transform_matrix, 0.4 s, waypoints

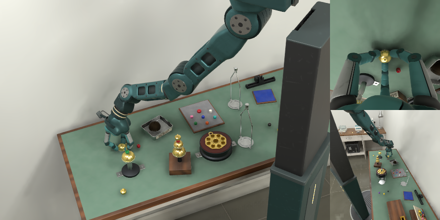R 548 103 835, 0 0 -100, -54 -84 0, 27, tips 0 -22 152, 19 11 152, -19 11 152. Base. Camera -451 1084 2179, 47 -60 -65, -82 -56 -8
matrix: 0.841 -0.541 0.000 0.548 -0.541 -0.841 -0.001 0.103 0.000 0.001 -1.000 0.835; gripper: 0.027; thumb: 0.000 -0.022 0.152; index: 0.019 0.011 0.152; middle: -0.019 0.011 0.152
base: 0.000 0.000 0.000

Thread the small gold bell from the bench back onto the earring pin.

matrix: 0.842 -0.540 -0.001 0.548 -0.540 -0.842 0.000 0.103 -0.001 0.000 -1.000 0.859; gripper: 0.013; thumb: 0.000 -0.014 0.149; index: 0.009 0.005 0.147; middle: -0.009 0.005 0.147
